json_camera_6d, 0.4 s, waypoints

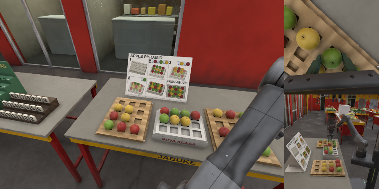R 611 224 718, -14 71 69, 54 64 -55, 55. Base. Camera 626, 0 -81 -59
{"arm": {"position": [0.611, 0.224, 0.718], "rotation": [0.830, -0.299, 0.472, 0.542, 0.636, -0.549], "gripper": 0.055}, "base": [0.000, 0.000, 0.000]}

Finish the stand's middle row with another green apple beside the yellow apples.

{"arm": {"position": [0.597, 0.191, 0.694], "rotation": [0.830, -0.299, 0.471, 0.543, 0.628, -0.557], "gripper": 0.052}, "base": [0.000, 0.000, 0.000]}
